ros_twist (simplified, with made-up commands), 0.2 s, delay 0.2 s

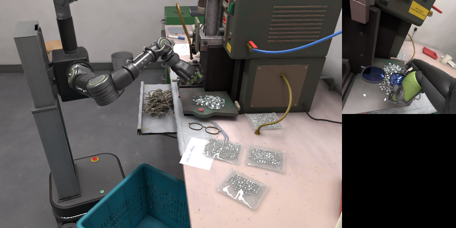R 522 -300 924, 26 21 -94, 66 -75 1, 24, tips 20 23 98, 20 77 98, 7 50 62, -12 47 56, -26 45 51. Camera 37 -1323 1488, 30 79 -54, 94 -35 0

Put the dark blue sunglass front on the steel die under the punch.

twist: {linear: {x: 0.037, y: 0.069, z: 0.008}, angular: {x: -0.01, y: 0.00, z: 0.02}}
gripper: {position: 0.010}
thumb: {thumb_x: 0.000, thumb_y: 0.000, thumb_z: 0.000}
index: {index_x: 0.000, index_y: 0.000, index_z: 0.000}
middle: {middle_x: 0.000, middle_y: 0.000, middle_z: 0.000}
ring: {ring_x: 0.000, ring_y: 0.000, ring_z: 0.000}
little: {little_x: 0.000, little_y: 0.000, little_z: 0.000}
